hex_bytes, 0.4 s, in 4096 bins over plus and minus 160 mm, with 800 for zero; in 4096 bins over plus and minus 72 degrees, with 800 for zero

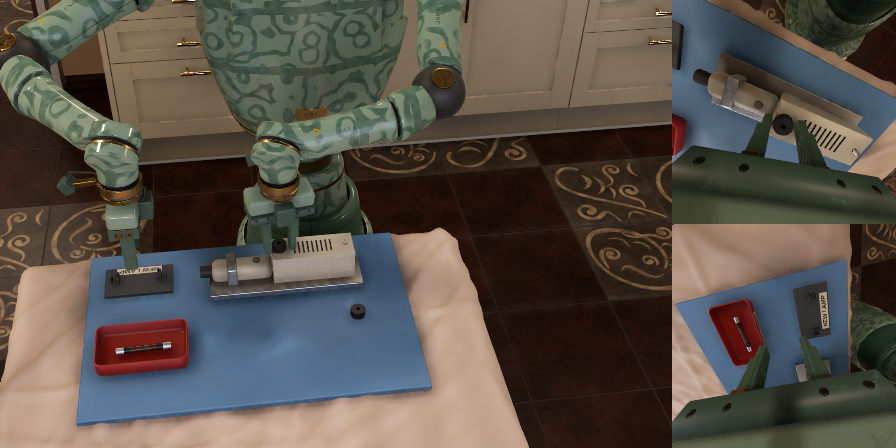R -332 1030 1143, -1 100 0, -14 0 99, 42. L -94 1082 1222, -2 100 2, 95 2 32, 33. Base. Camera 1949, 0 65 76, 100 0 0

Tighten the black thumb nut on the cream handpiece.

8008008008008008009BD8037F77FD8057F8252B33800800800
